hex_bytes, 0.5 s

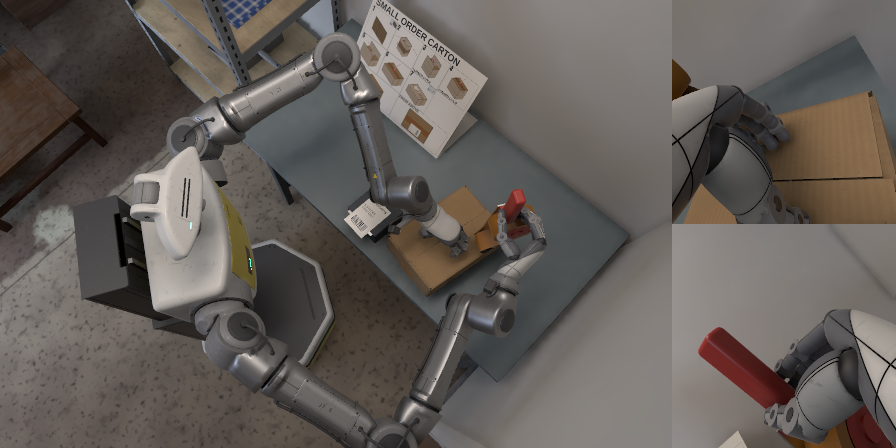R 317 1013 356, -19 7 98, 96 -17 20, 17, tips 15 30 134, 25 63 136, 6 62 135, -12 60 130. L 186 1244 352, 2 100 -1, -87 2 49, 73, tips 11 -6 134, 25 -95 136, 7 -95 135, -11 -96 131. Base. Camera 1374, -7 95 32, 100 7 0

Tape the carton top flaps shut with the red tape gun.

725B04BD6BBB8927AFFC67FF7FD8017F67D17E780080080080080080080080080080080080050680C7F38078008008007F87F27F6800800800800800800
